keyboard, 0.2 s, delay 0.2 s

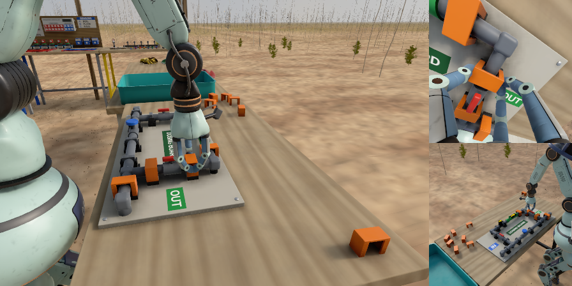R -56 323 538, 3 100 0, 22 -1 -98, 29, tips 0 -56 145, 4 4 147, -5 4 146. Base. Camera 1197, 0 43 90, 100 1 0

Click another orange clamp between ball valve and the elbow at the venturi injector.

> x2 thumb 0 -60 12 index 45 27 51 middle -44 26 50
